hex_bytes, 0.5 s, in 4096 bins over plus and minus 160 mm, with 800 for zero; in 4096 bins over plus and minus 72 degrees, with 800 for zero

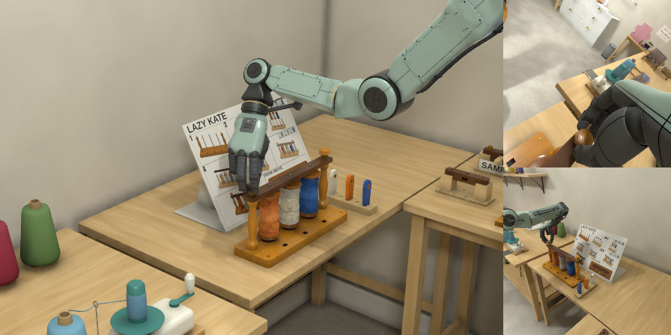R 8 816 1810, 0 100 0, -32 1 -95, 20, tips 19 36 148, 31 75 150, 7 75 150, -13 49 72. Base. Camera 1013, 0 39 92, 100 -1 0

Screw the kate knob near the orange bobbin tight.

7FC8007FF7FB80DD01F437FC8297F28017F27F38037EC7FC8008107D1800800800
